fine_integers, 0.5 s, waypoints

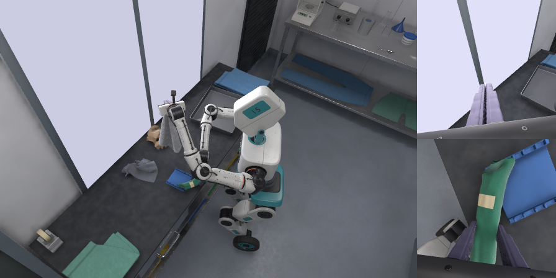R 362 99 14, 5 4 -100, 62 -78 0, 44. L 590 -57 506, 42 -73 -53, -86 -50 1, 3. Base. Camera 231 1050 1639, 6 -62 -78, -98 -17 6
36222,9869,1442,-29407,-10311,-980,4409,59048,-5677,50582,20720,-11877,11442,254,0,0,0

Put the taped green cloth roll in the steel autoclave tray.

36336,9709,2400,-29395,-10337,-982,4038,59049,-5672,50592,20728,-11868,11447,0,3,2,-5
